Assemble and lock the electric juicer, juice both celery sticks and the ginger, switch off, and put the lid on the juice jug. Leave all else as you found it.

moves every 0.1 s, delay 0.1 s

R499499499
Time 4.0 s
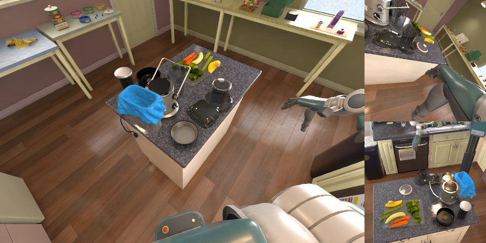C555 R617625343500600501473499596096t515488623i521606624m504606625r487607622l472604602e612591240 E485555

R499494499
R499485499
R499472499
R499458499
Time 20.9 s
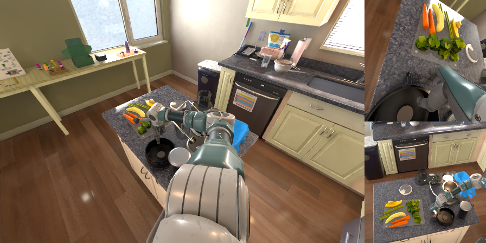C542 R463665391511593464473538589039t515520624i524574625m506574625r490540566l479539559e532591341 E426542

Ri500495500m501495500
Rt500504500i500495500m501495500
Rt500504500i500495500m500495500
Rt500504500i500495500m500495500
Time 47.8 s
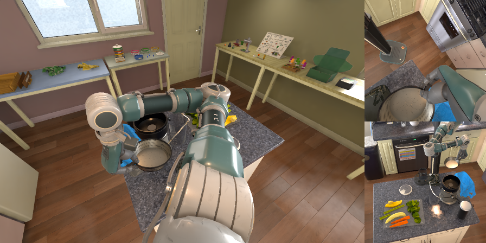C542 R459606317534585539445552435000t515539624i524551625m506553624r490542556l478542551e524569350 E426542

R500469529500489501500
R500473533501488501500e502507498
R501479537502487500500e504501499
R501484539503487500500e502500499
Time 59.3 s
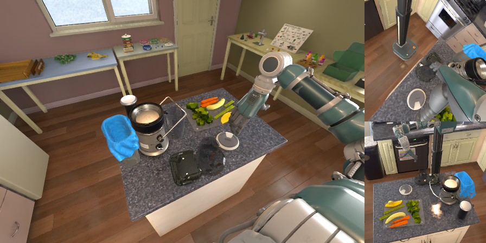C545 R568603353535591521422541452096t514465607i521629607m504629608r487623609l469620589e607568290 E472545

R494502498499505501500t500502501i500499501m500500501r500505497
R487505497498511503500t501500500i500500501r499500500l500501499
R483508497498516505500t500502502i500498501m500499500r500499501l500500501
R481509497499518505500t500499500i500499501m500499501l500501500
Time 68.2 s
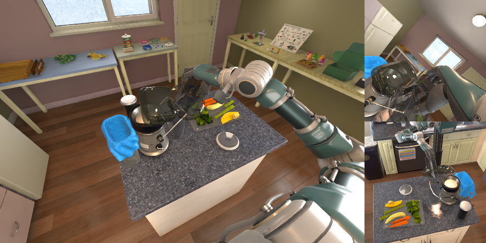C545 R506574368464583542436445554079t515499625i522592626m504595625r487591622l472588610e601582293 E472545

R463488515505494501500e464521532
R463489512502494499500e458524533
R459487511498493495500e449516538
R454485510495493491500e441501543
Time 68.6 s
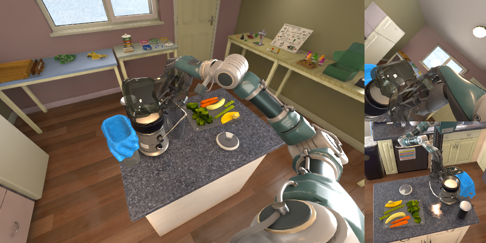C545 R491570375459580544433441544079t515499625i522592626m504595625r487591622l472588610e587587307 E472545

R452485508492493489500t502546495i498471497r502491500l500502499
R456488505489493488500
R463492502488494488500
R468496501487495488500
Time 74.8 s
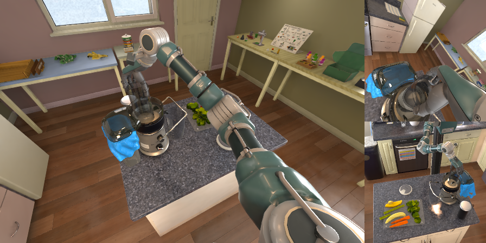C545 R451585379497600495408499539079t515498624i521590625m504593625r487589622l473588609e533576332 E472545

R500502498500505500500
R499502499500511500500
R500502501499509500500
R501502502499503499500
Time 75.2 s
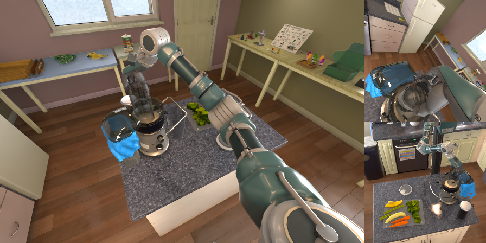C545 R452585379496600496410499543079t514498624i521590626m505593626r487590622l473588609e534577332 E472545

R501501501499494499500
R501501499499488499500
R499501499499490499500
R498501498499497499500
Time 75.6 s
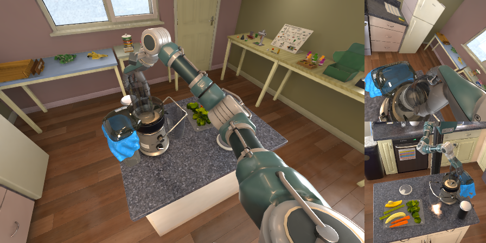C545 R452585380497600496408498538079t514498624i521590625m504593625r487590622l473588609e534576332 E472545

R496501498499506499500t502547496
R495501498499511499500
R497501497499505500500
R500501495499498500500
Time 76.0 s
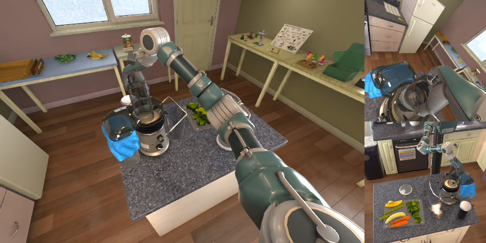C545 R451585380497600496410499543079t514498624i521590626m505593626r487590622l473588609e533576332 E472545

R502499495500496500500
R501500496t503546496
R500500497
hold
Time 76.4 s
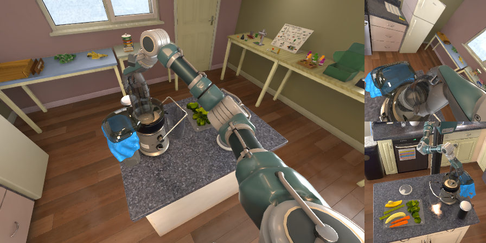C545 R452587379497600495409499541079t515498624i521590626m505593626r487590622l473588609e534577331 E472545

hold
R500499498499500500500
hold
R499500498t501524501i498486500m500492500r501496500l500501500
Rt500499500i500499500m500499500r500499500l500501500
Ri500501500m500501500r500501500
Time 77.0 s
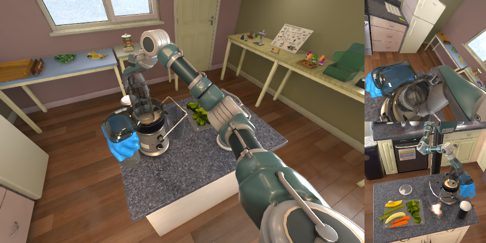C545 R451587379497600495409499540081t515496624i521591625m504594626r487590622l472589609e533577331 E472545

R500500498t500499500i500501500m500502500r500502500l500501500
Rt500500501i500502500m500502500r500503500l500503499
Rt500499500i500502500m500502500r500503500l500503499
Rt499494499i500509500m500508500r500510500l500510496
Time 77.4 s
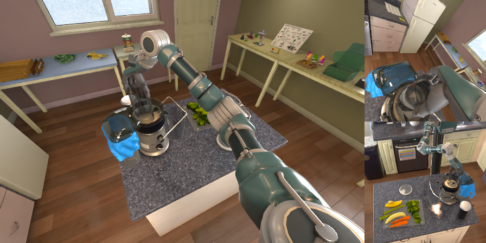C545 R452587379497600495409499540087t515493624i521594625m504596626r487593622l472591609e533577331 E472545

Rt499488495i500516497m500513498r500517498l500512494
Rt500482491i500516494m500515495r500518496l500515492
Rm500510496
Rt501497498
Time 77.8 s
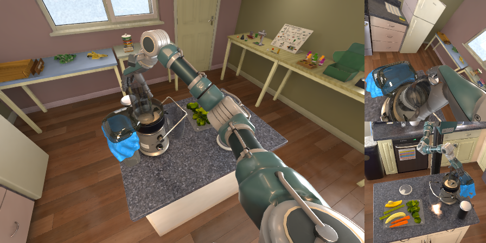C545 R452587379497600494409500541096t515475616i521611621m504612622r487613618l473606601e533577331 E472545

Rt502503502l499504497
Rt501504503l499503497
Rt499502501
Rt498502500l499504497
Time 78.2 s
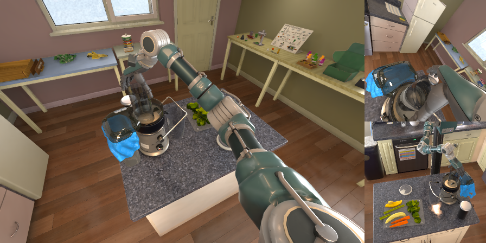C545 R452587379497600494409500540096t517479619i521613620m504614621r487614618l472608600e533577331 E472545

Rt499502500
hold
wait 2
R499493498e500493502
R499484498
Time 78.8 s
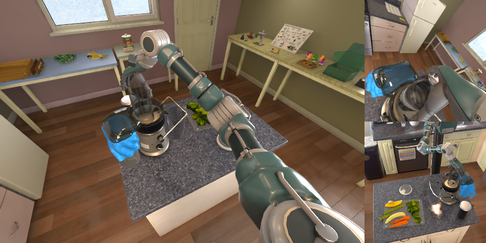C545 R452587379497600494409500540096t515481619i521613620m504614621r487614618l472610598e533577331 E472545

R500473498501500500500
R500467498
R500470498
R499479497
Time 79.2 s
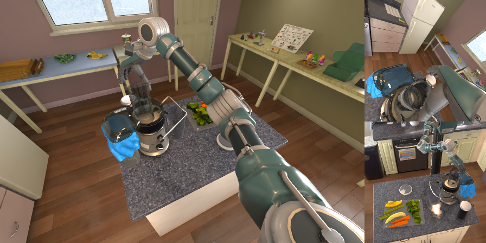C545 R452575379497600495409499540096t515481619i521613620m504614621r487614618l472610598e531569333 E472545

R499490498
R500496498
hold
hold
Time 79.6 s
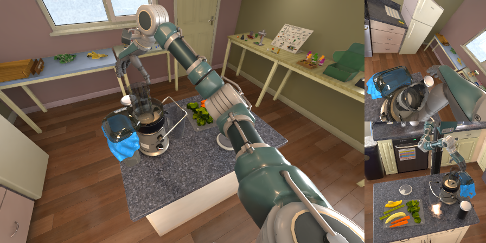C545 R452572379497600495408499540096t515481619i521613620m504614621r487614618l472610598e531568333 E472545

hold
R499500498
Ri500499501r500498500
Rt500502502i501497503m501498501r500479502l501493504
Rt500505504i502494504m501495503r501442489l502465509
Rt500507503i502493503m502494503r502434463l506436489
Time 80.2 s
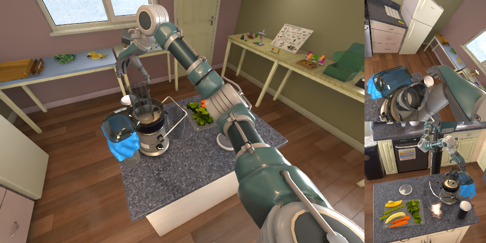C545 R452572379497600495408499540096t515481619i522613621m504613622r487607619l472608600e531568333 E472545

Rt500505502m501495503r503455449l506441459
Rr502485463l504470456
Rl500496475
Rr500500495l500500492
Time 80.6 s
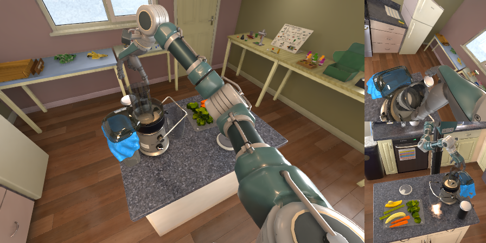C545 R452572379497600495408499540096t515487623i524606624m506607625r490540571l478538569e531568333 E472545

Rl501500496
Rl501500498
Rl501500499
hold
R500499498t500503501i500498501m500497500
R506495499498503502500
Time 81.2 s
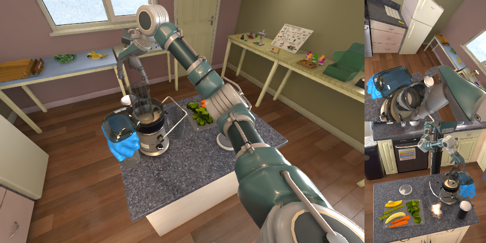C545 R452572379497600495408499540096t515487623i524606624m506607626r490540566l479539560e531568333 E472545

R514490500497506505500t500505501i500495501
R520492501496508507500i500497501m501500500
R522496502496508508500t500511502i500495501m500496500r500500499l500501499
R521499502496508509500t500503500i500498500m500499500r500501500l500500499
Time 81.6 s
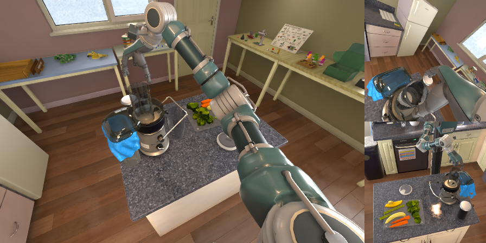C545 R457569380491599492412496547095t515493624i523601625m506604625r490540566l479539560e536569333 E472545

R520500501496508509500t500504500i500496500m500494500r500501500
R520501501496509509500t500502500i500497500r500500501
R520503501496509509500t500504500i500496500m500494500
R521505501496508509500i500496500m500495500
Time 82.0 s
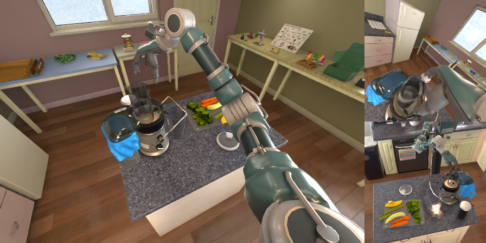C545 R465569381476596488419487558084t515499625i523597626m506598625r490541566l479539559e545575331 E472545

R521506501497508509500t500503500i500495500m500494500
R521506501497509509500t500503500m500495500
R521506500497509509500t500505500i500495500m500495500
R521507501498508509500t500503500m500495500
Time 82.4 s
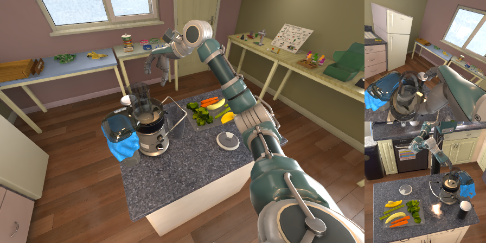C545 R473571383462592487430480568074t515503625i523591626m506591625r490540566l479539559e556582327 E472545

R520510501498508509500t500505500i500495500m500495500
R520516501498508509500m500495500
R520522500499508509500t500505500i500495500m500495500
R521525500499508510500t499509500i500491500m500495500
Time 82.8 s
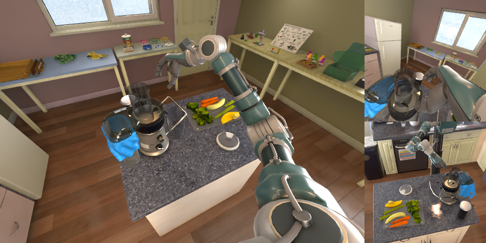C545 R483577384447584491443473578061t515509625i523585626m506584625r490540566l479539559e569591318 E472545

R521527500499509510500t500510500i500494500m500495500
R521528501499509509500t500508500i500495500m500495500e524517473
R520528501500508509500t500503500i500494500m500495500
R520527501500508510500t500503500m500495500
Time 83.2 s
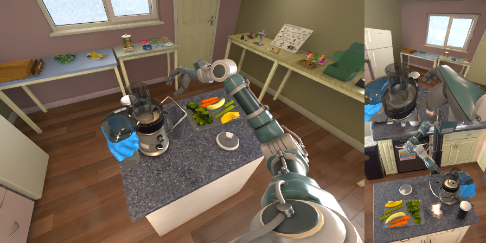C545 R492588386435576497458467585044t515519625i523577626m506578626r490540566l479539559e579599307 E472545

R519527500500509510500t500504500i500494500m500495500
R520527500501509509500t500505500i500494500m500495500
R519527500501508509500t500505500i500494500m500493500
R519526500502508509500t500505500i500494500
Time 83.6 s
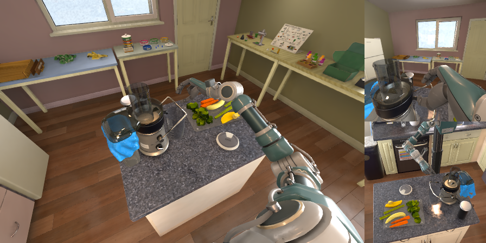C545 R499598387426567506472462588034t515522625i523570626m506572626r490540566l479539559e582605298 E472545

R519526500502508510500t500506500i500494500m500494500
R519526500502509510500t500506500i500494500m500494500
R519528501502509509500t500506500i500494500m500494500
R518535501502508508500t500506500i500495500m500494500
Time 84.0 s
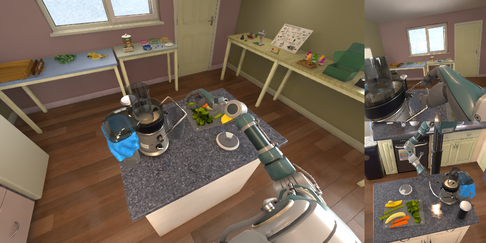C545 R508609388419556517489457590019t515529625i523562626m506564626r490540566l479539559e582615286 E472545

R515542500502506507500t500506500m500495500
R509541499502504505500t501513495i499492497m500494497r500500498l500501499
R504533499502503503500t500502499i500499499m500498499r500500499l500501500
R501518499l500500501
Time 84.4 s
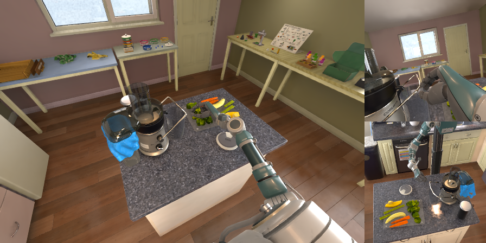C545 R514626389416547526502455589003t516538624i523556625m506557625r490540566l479539559e574625277 E472545

Rt499496502i501503501r500500501
R500499499500500500500
Rm500500501
hold
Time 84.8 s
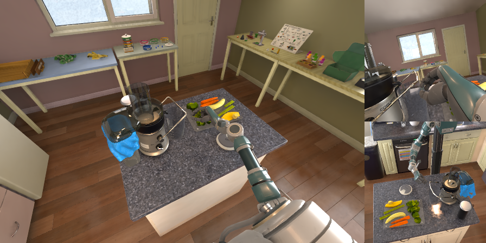C545 R515631389415546528504454589005t515537624i524557625m506557625r490540566l478539560e570628275 E472545

R499499498
R499499498
R494502500
R488505503
R483509506501500499500
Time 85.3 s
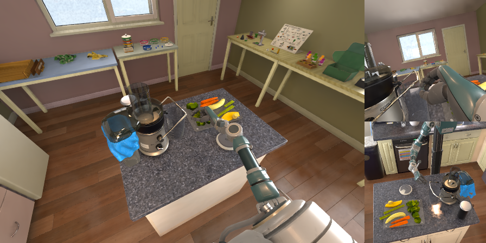C545 R513632390415546527504454589005t515537624i524557625m506557626r490540566l478539560e569628276 E472545

R480508507501500498500
R481499503503500496500
R484487497505500493500
R486478491507500490500
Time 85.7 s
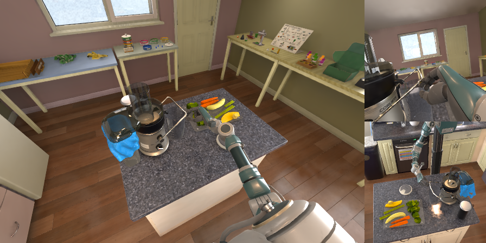C545 R506633392417549529502451587004t515537624i523556625m506557626r490540566l478539560e565629278 E472545

R485473488508500488500
R482472486509500487500
R481472485509500487500i500502501
R480474484509500488500
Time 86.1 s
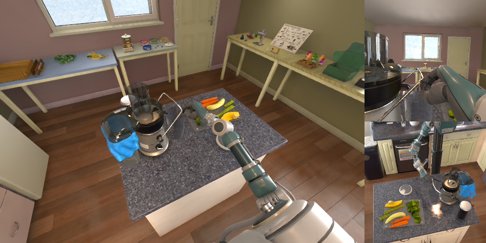C545 R500623388427558535492442581005t515537624i523556625m506557626r490540566l478539560e571626279 E472545

R479476484509500488500i501501501
R478478483509500488500
R478480483509500488500
R477483482509500488500
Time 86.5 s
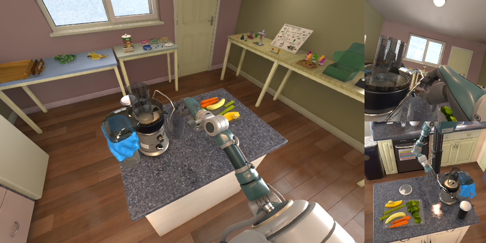C545 R492614383438565543482434573005t515537624i524557626m506557626r490540566l478539560e565629278 E472545

R476485481509500488500i500501500
R478488482508500489500
R480491484506500490500i500501499
R484493488505500492500e486505499
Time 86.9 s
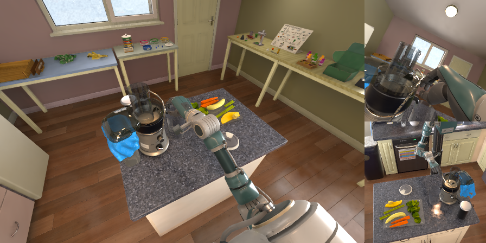C545 R484609376449569551470430565005t515537624i524557626m506557626r490540566l478539560e558632277 E472545

R486495489504500494500
R488497490504500495500
R489497490504500495500
R490497491504500495500i500500501
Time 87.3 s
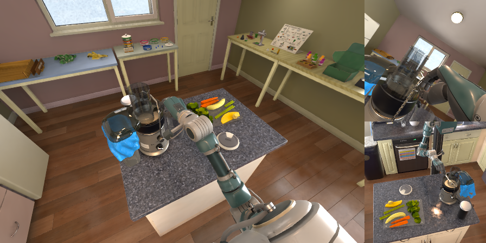C545 R478607372457571556463429561005t515537624i524557625m506557626r490540566l478539560e551634277 E472545

R490497492503500496500
R492498493502499497500
Ri501500500
Ri501501500
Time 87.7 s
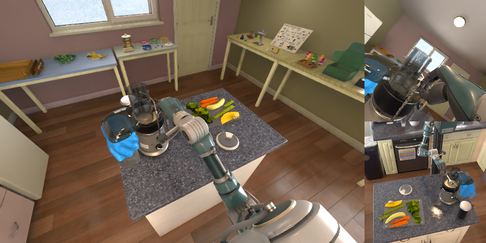C545 R476606371460571558460429558005t515537624i523556625m506557626r490540566l478539560e549635276 E472545

hold
R496499496
R502496495499499502500i502502501
R509491494497499504500i502503501
R518486493496499505500
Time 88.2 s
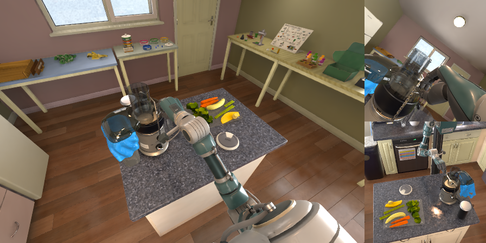C545 R477605370458571557461429559004t515537624i524556625m506557626r490540566l478539560e550635276 E472545

R525486494494498505500t500499500i500503501m500501500
R523494493492494501500i499500500
R516503491492489495500t500498500i499500500m500502500
R510510491492486491500
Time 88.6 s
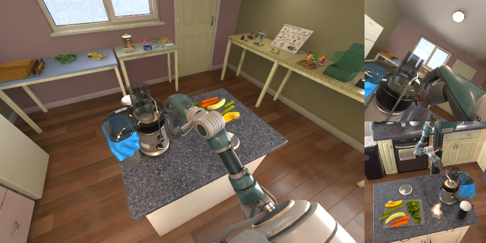C545 R486601368452574548460434563007t515536624i524558626m506558626r490540566l478539560e560631279 E472545

R507511490492485490500i500501500
R506511490492485489500t500499500m500501500
R506511490493485489500t500499500m500501500
R506510490494485489500t500499500i500501500m500501500
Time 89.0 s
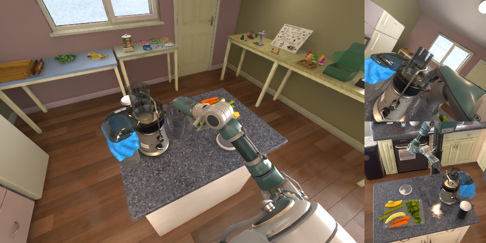C545 R490607363457586526435450558010t515534624i524559626m506559626r490540566l478539560e578617287 E472545

R505510491494484489500t500499500m500501500
R505510491495484488500t500498500i500502500m500502500
R504511491496485488500m500501500e504484515
R503511492496485488500m500502500
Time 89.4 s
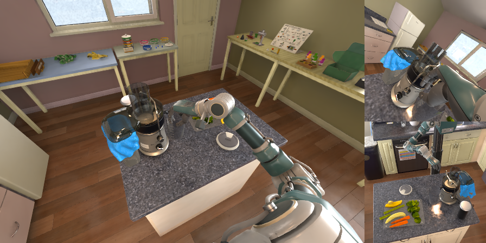C545 R492612359468594511417467544013t515533624i524561626m506561626r490540566l478539560e583609294 E472545

R503511492497485488500t500499500i500501500
R503510492498485487500t500499500i500502500
R502511492498485487500t500499500
R501511493499485487500t500498500m500501500
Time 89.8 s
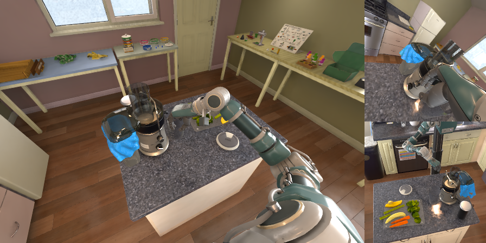C545 R494617356483598503405482527016t515532624i524562626m506562626r490540566l478539560e582605299 E472545

R500511493500485488500
R500511493501485487500t500498500i500501500m500502500
R499511492501485487500
R499511493502486487500t501498500i500502500m500502500
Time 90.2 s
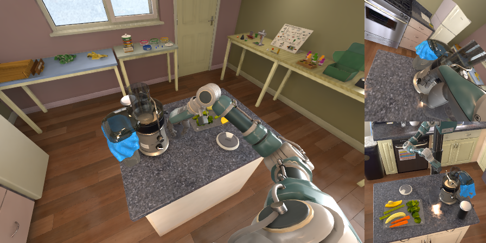C545 R495622354501600501400501506019t514529624i524564626m506564626r490540566l478539560e578601305 E472545

R499511493502486488500t501499500
R499511493503485488500t500499500i500502500m500502500
R498511493504485488500t500499500
R497511494505485488500t500498500i500502500
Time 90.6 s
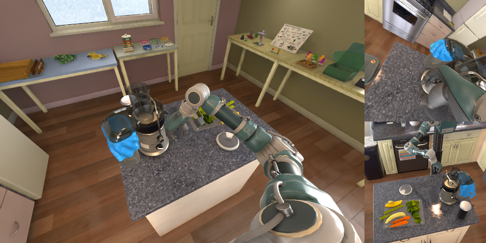C545 R495627351518598507403519484023t515528624i524566626m506566626r490540566l478539560e573600310 E472545

R497512494505485488500
R496512494506485489500t500498500m500501500
R496512494507485489500
R496512495507485490500i500501500m500502500
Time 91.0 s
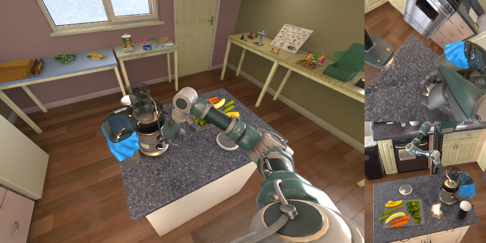C545 R495632350531593520413537466026t515526624i524567626m506567626r490540566l478539560e568600314 E472545

R496512495508485490500t500499500
R496512495508485490500t500498500i500502500m500502500
R495512495509485491500t500499500
R495512496509485492500t500498500i500502500m500502500
